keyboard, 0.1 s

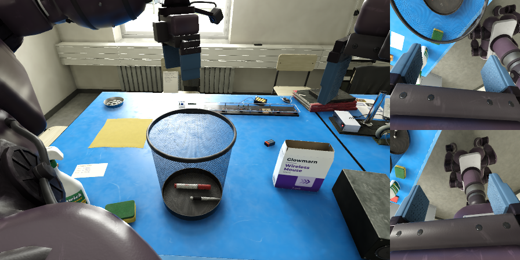R 204 111 209, 0 100 0, 67 0 -74, 94. L -31 153 467, 4 100 -5, 42 -7 -91, 94. Camera 639, 0 57 82, 100 0 0

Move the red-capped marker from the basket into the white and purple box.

L> d4 f4 w2 e1
